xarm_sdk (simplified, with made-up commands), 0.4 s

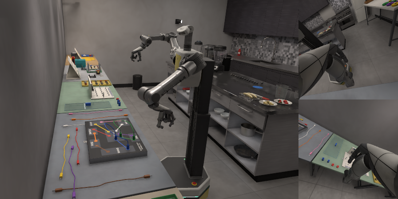R 466 -367 407, 0 7 -100, 100 7 0, 14, tips 16 29 122, 18 72 124, 7 47 80, -11 43 72. L 307 704 208, -9 13 -99, 89 46 -2, 23, tips 15 -23 122, 17 -78 124, 6 -47 80, -11 -43 71. Base. Camera 510 1853 759, -8 -94 -32, -100 7 4
right.set_servo_cartesian([465.6, -366.7, 406.5, 179.8, -3.9, 94.2])
right.set_gripper_position(114)
right.move_thumb(16.2, 29.2, 122.1)
right.move_index(17.9, 71.9, 123.7)
right.move_middle(6.9, 46.7, 80.5)
right.move_ring(-10.9, 43.4, 71.7)
left.set_servo_cartesian([306.5, 704.3, 208.5, -178.7, -9.1, 117.2])
left.set_gripper_position(187)
left.move_thumb(15.2, -23.4, 122.1)
left.move_index(17.1, -78.2, 123.6)
left.move_middle(6.4, -46.6, 79.8)
left.move_ring(-10.7, -43.4, 71.3)
base.move(0.0, 0.0, 0.0)

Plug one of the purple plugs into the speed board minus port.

right.set_servo_cartesian([465.2, -366.8, 406.5, 179.8, -3.9, 94.2])
right.set_gripper_position(116)
right.move_thumb(16.0, 29.0, 122.2)
right.move_index(17.7, 71.9, 123.7)
right.move_middle(6.9, 46.8, 80.8)
right.move_ring(-10.9, 43.8, 71.5)
left.set_servo_cartesian([247.0, 770.6, 176.0, -179.6, -32.3, 99.8])
left.set_gripper_position(190)
left.move_thumb(15.1, -22.8, 122.3)
left.move_index(17.0, -78.7, 123.6)
left.move_middle(6.6, -46.9, 80.2)
left.move_ring(-10.8, -43.4, 71.4)
base.move(0.1, -0.1, 0.0)
